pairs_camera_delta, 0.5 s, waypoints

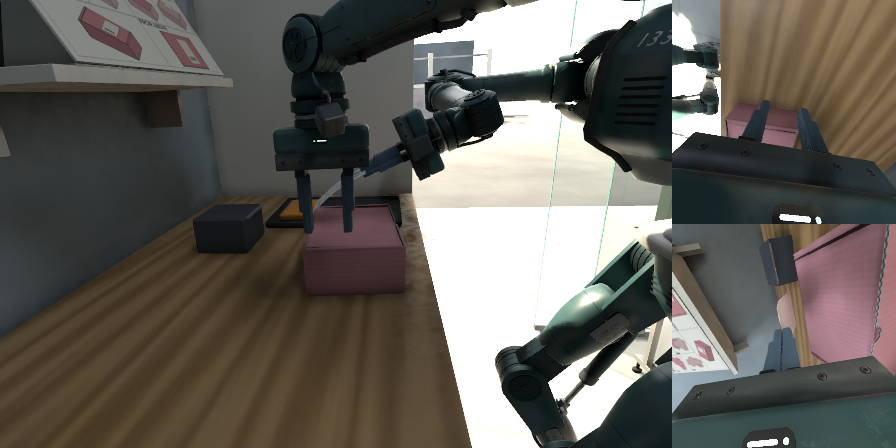R 56 -98 685, -89 41 21, 45 85 26, 0. L -10 -2 500, 6 95 32, -99 3 10, 40. Base. Camera 303, -5 -95 -32

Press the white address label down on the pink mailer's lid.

R: position x=+2 y=+24 z=+8 rotation rx=+0.0 ry=-2.4 rz=-1.0 grip=+1 | L: position x=+1 y=-22 z=+46 rotation rx=+0.1 ry=-0.6 rz=-0.2 | base forward=+0 left=+0 turn_left=+0.0
